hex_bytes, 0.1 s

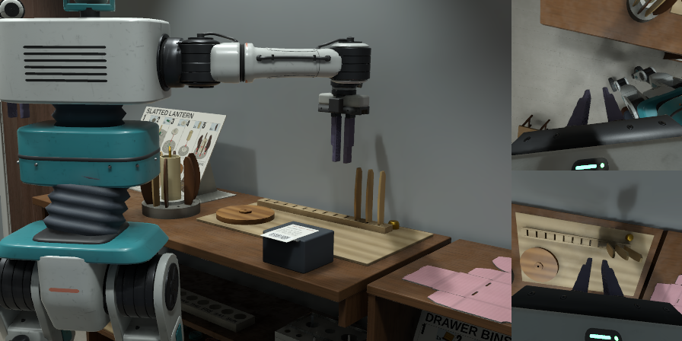R 227 291 1664, -1 100 0, 75 0 -66, 23. L -613 174 1658, 0 100 0, 92 0 -39, 30. Base. Camera 482, 0 19 98, 100 0 0

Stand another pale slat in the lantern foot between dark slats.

85D89B8367FE7FE813D18800800800800800800C49800800800
